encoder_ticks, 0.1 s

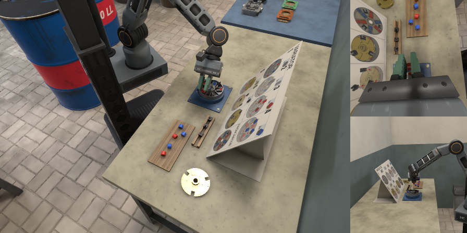R joints 66 22 103 123 -60 111, 128 -487 117, -60 -42 -68, -58 82 1, 13. Torso joints 346. Base. Camera -248 -947 706, 28 54 -79, 85 -53 -5
2799,2296,3223,3450,1368,3312,13,346,0,0,2048

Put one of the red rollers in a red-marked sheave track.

2734,2318,3192,3507,1298,3349,0,346,0,0,2048
